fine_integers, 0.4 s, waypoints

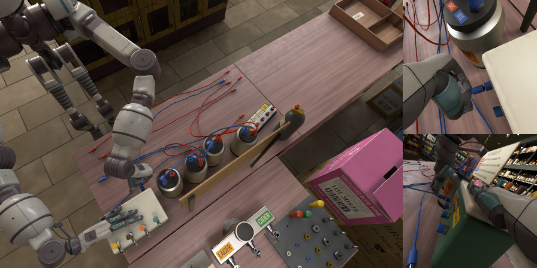R 979 -96 110, 8 46 -89, 21 86 46, 35, tips 73 128 91, 37 178 119, 6 190 125. L 866 64 78, 9 -40 -91, 9 -91 40, 0, tips 19 -47 134, 27 -66 136, 9 -54 89. Base. Camera 1188 134 1184, -30 27 -91, 58 81 4
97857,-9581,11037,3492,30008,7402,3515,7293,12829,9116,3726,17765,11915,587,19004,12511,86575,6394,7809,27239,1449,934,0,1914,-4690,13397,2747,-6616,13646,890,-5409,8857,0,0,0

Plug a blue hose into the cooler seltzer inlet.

98099,-9693,7760,3320,29767,7392,2015,7436,12710,9220,3713,17522,12215,687,18204,13411,88508,6292,7439,27245,1482,910,3,2416,-5207,13160,2950,-5908,13229,888,-5418,8836,19,12,-1
